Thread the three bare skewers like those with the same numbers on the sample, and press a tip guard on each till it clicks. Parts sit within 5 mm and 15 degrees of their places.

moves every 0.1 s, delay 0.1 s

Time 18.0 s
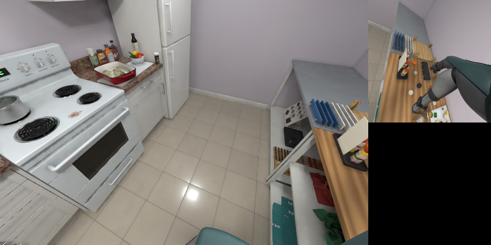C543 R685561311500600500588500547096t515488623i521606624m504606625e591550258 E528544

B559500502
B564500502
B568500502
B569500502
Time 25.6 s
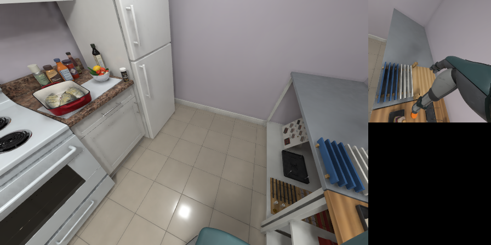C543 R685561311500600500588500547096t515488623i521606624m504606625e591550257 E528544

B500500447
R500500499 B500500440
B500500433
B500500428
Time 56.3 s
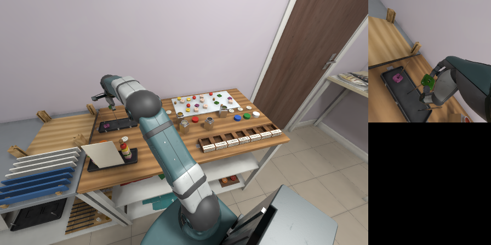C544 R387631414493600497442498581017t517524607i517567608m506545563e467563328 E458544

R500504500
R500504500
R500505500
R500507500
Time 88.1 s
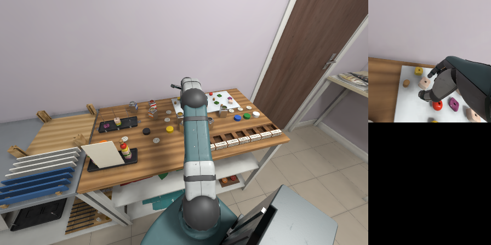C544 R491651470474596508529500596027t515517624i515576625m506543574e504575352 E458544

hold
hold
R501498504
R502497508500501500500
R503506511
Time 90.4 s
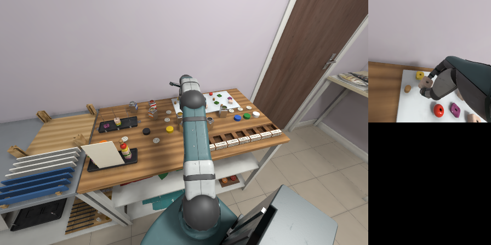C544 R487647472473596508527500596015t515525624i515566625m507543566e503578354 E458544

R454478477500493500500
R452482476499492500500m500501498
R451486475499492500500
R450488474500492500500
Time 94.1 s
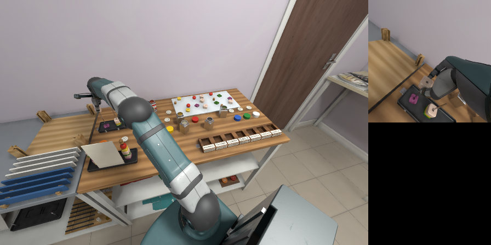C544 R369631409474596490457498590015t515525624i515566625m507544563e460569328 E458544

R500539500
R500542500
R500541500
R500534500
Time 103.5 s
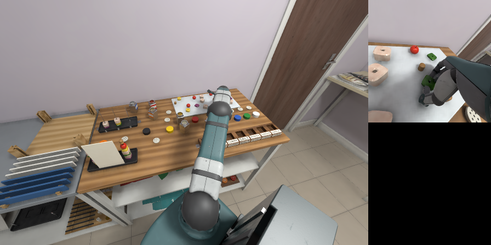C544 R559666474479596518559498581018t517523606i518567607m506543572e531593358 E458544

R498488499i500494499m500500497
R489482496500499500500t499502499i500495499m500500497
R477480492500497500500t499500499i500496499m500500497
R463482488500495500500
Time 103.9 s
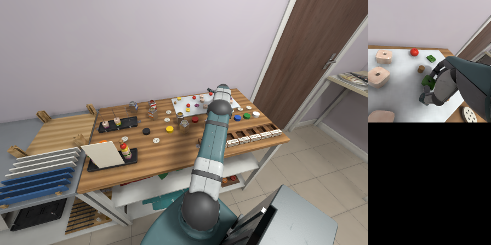C544 R557662473479596517559498581016t517524606i517567608m506543568e530589356 E458544

R452485484500494500500m500501499
R447487483500493500500m500501501
R446489483499492500500t500501500
R446490483499492500500t501502500m501500500
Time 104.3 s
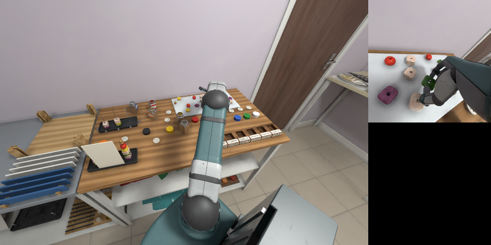C544 R539655467477596516552498586017t517523606i517567608m506544566e522574351 E458544

R446489482500492500500i501495498m500500499
R445489482500492500500t500503499m500500498
R445489483499492500500m500500498
R445490483499492500500m500500498
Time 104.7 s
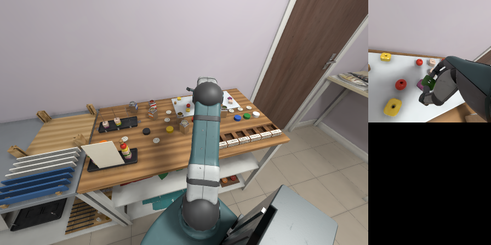C544 R513650458476596513540497592017t517524607i517567608m506544566e511562343 E458544

R445489483500491500500i501494498
R445489483500491500500i501495498m500501498
R445489483499491500500m500501499
R445490483499491500500t499501499i500496499
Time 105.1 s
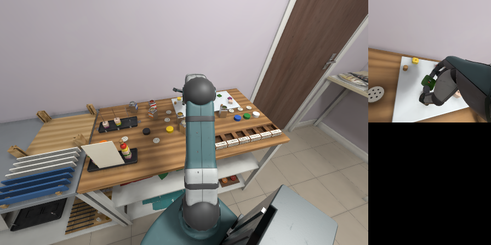C544 R494646451475596510529497596017t517524607i517567608m506545564e506558338 E458544

R445489482500491501500m500499502
R444489482500491501500t499500499i500497499m500499503
R445489482500490500500
R445489483500490500500t500501499i501496499
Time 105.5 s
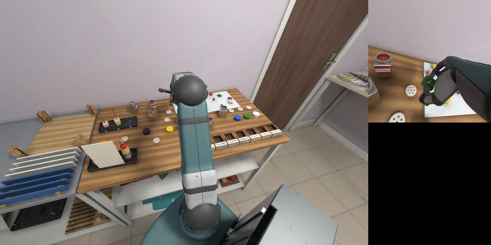C544 R471641443473596506516498599017t517523607i517567608m506544565e498554333 E458544

R445489482499491500500i501496498
R444490482499491500500t501503499i501495498m500500499
R444489482500490500500m500500498
R445489482500490500500t500504498i501494498
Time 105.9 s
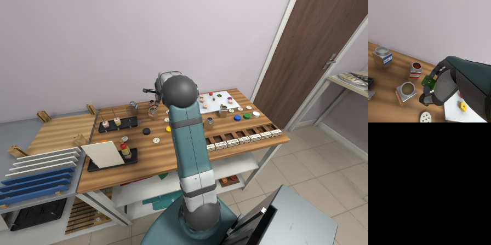C544 R448637436473596502501498600017t517523607i517567608m506544566e492552329 E458544

R445489482500491501500m500501498
R445490482500491501500
R445490481500491500500
R445489481500491500500
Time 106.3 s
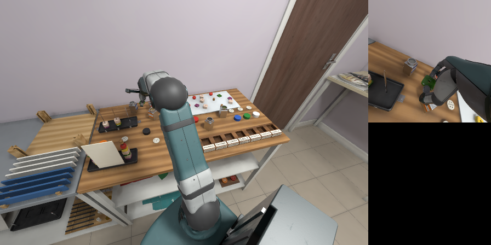C544 R423632427473596498486498599017t517524607i518567608m506545563e483553326 E458544

R445489482500491500500
R445489482500491500500
R445490481500491500500
R445490481500492501500
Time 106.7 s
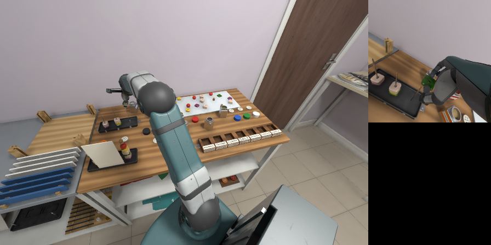C544 R403628420474596494474499596017t517524607i518567608m506545563e476556326 E458544

R447492482500492501500
R451495483500493501500
R455499485500493500500
R463504487500494500500
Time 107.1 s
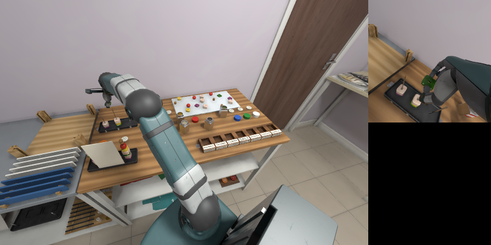C544 R381624413474596491463499593017t517524607i518567608m506545563e467562327 E458544

R471509490500496501500t499502499i500495498m500500499
R482511493500498501500t499501499
R491511496t499499499i500497498m500499501
R497507498i501497499m500499503
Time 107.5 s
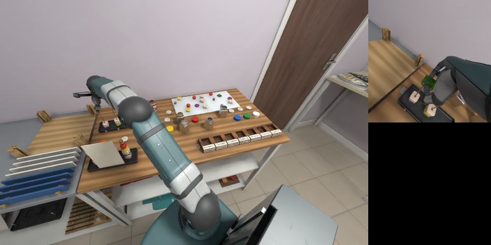C544 R369627409475596489457499590017t517524607i517567608m506545563e460568328 E458544

R499503500t500500499m500499504
hold
R500500500
hold
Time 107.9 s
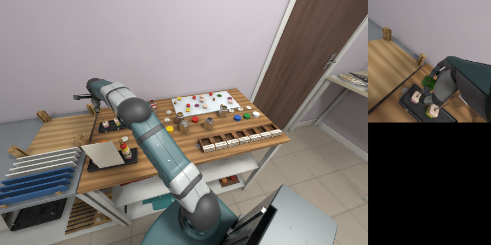C544 R368630408475596489457499590018t517523606i518567608m506544566e459569328 E458544

hold
R500504501
R500508502
R500510501
R500511500
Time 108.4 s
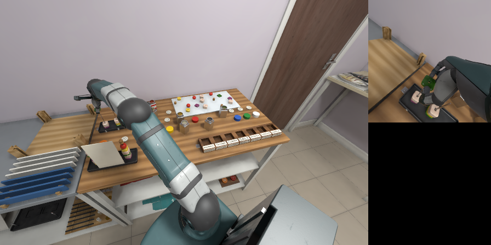C544 R368631408475596489457499590018t517523606i518567608m506544567e459570328 E458544

R500519500500501501500
R500530500
R500540500499502502500
R500544500499503502500
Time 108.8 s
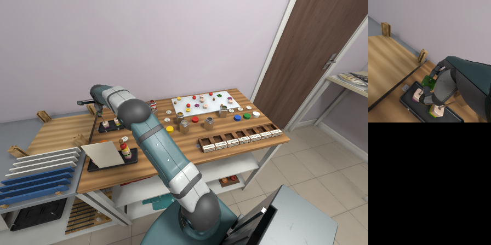C544 R367639409474596489457498590018t517523606i518567608m506544567e458571329 E458544

R501538500
R501527500500501501500t500501500i500498499m500500501
R501515500i500499500
R500506500t500499500i500501500m500500499
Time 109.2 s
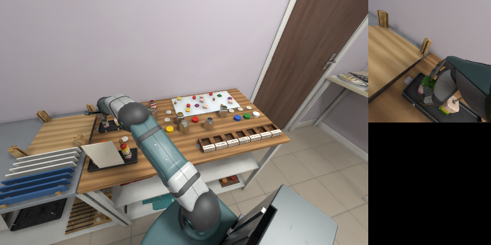C544 R368655408471595489460499592018t517523606i518567608m506544567e456576331 E458544

Rt500496500i500503500m500500499
Rt499494501i500505500
Rt499493500i499509499m500500504
Rt500498500i499506500m500500506
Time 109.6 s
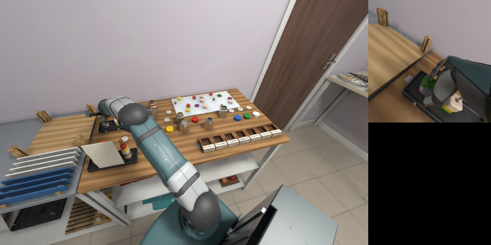C544 R367657408471595489460498592023t517519607i518570608m506544566e456576331 E458544

Rt500500499m500500506
Rm500500504
R500500501
hold
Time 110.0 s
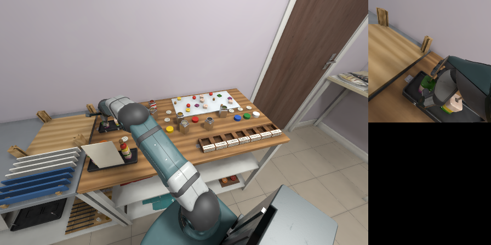C544 R367657408471595489460498592028t516517606i517576608m506544573e456576331 E458544

Ri500500499m500500501
hold
hold
R500492500
R500483500
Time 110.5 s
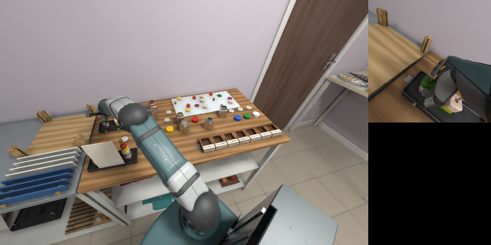C544 R367657409471595489460498592027t516517606i517576607m506544574e456576331 E458544

R500468500
R500457500t500502500i500499500
R500452500i500498500m500500499
R502455501m499500500
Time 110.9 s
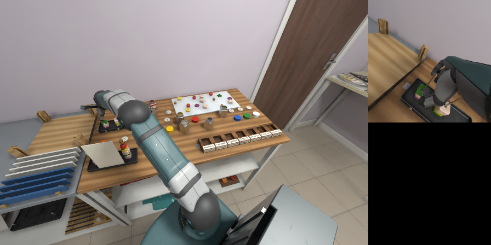C544 R367642409471595489460498592026t516518606i517576607m506544574e458572330 E458544

R511464504500502500500t500502500m500500499
R523475508500505501500t500501500m500500501
R537485512499507502500t500499500
R547494516499509502500t500499500
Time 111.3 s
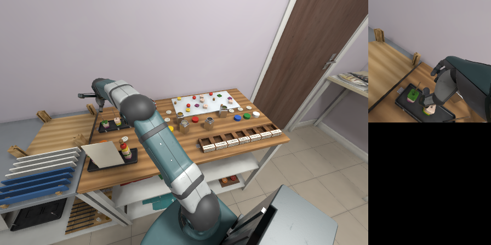C544 R376628412469595491466498594024t516520606i517574607m506544574e465564327 E458544

R552501518500510502500
R553505518500510502500
R553507518499511502500
R553508518499511502500
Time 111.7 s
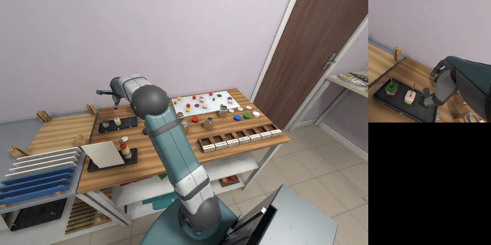C544 R395629418465594495479497598025t516519606i517574607m506544575e473557326 E458544

R553508519500511502500
R553507519500511502500
R553508518500511502500
R553508518500511502500
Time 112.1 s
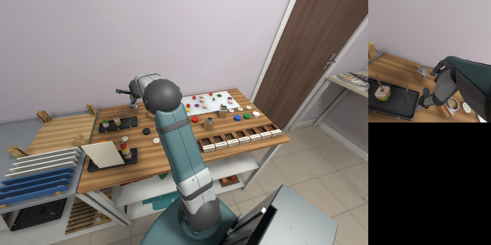C544 R417632426461592500495498600025t516519606i517574607m506544575e482553326 E458544

R553508518500511502500
R554507518500511502500
R554507518500511502500
R554508518500511502500
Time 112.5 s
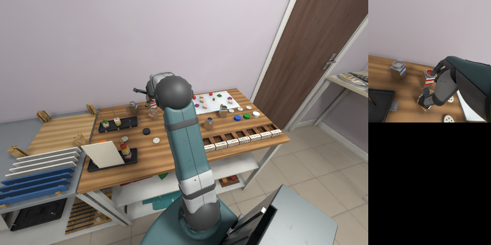C544 R439635434459591507512498599025t516519606i517574607m506544575e489552327 E458544

R553508518501511502500
R553508518501511502500
R554508518501511502500
R554508518500511502500
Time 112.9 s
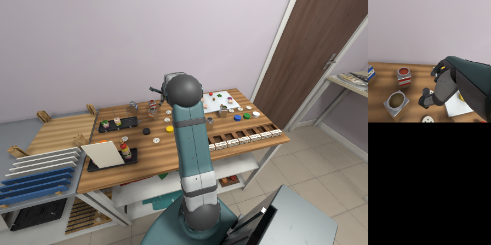C544 R461638442458589515528497596025t516519606i517574607m506544575e495552329 E458544

R553508518500511502500
R553508517501511502500
R553508517501511502500
R554507517501511502500
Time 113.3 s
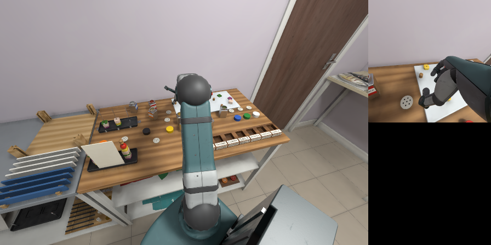C544 R483642450458588523544498590025t516519606i517574607m506544575e502554334 E458544

R553509517502511502500
R552511517502510502500
R549516516501510502500
R544520514501509502500
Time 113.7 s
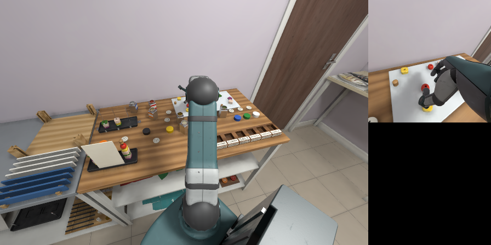C544 R504646457459586531557498582025t516519606i517574607m506544575e509558339 E458544

R532521510501506501500
R519520505501503500500
R509513502501502500500
hold
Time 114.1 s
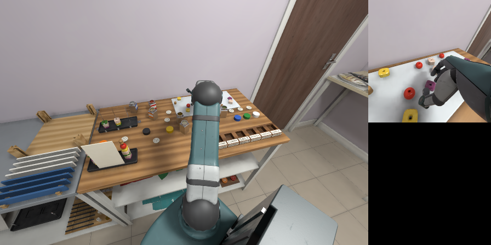C544 R516655461460585535564498577025t516519606i517574607m506544575e514565345 E458544

R501501500
hold
hold
hold
R502504502
